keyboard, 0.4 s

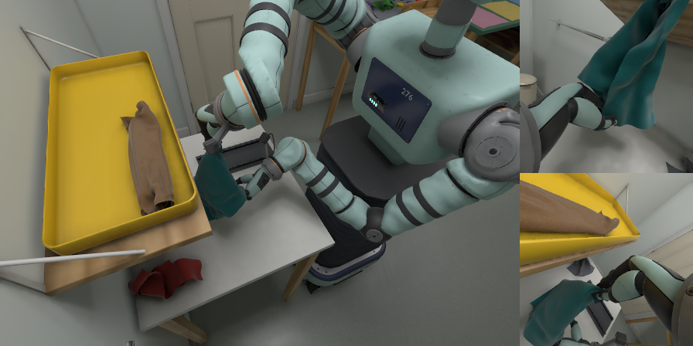R -84 392 365, -4 100 4, -67 -5 74, 0, tips 10 31 106, 18 42 105, 3 45 106. L -70 580 370, -91 41 8, 9 0 100, 0, tips 13 -31 105, 19 -40 105, 5 -41 106. Base. Camera 709, 2 80 59, 100 -3 0

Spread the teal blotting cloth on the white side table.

-
